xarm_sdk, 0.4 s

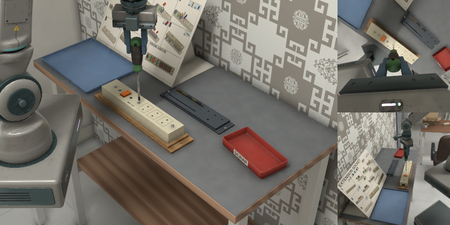R 328 269 229, 0 0 -100, 99 -12 0, 31. Base. Camera 434 -976 951, -1 80 -60, 100 1 -1
arm.set_servo_cartesian([327.8, 268.5, 229.4, -180.0, 0.1, 83.0])
arm.set_gripper_position(238)
base.move(0.0, 0.0, 0.0)

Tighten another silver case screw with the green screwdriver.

arm.set_servo_cartesian([327.6, 270.3, 229.9, -180.0, 0.2, 138.3])
arm.set_gripper_position(167)
